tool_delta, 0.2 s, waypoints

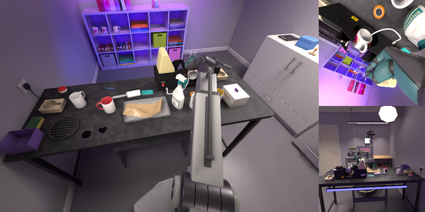R 210 442 821, -11 -13 99, -17 98 11, 0, tips 17 36 122, 23 46 118, 5 41 120, -7 28 63, -17 31 56. Base. Camera 757, 0 75 67, 100 0 0

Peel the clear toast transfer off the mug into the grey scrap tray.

R462469504497490474500t501523489i497493496m500496497r500500500l501500500 B500500500
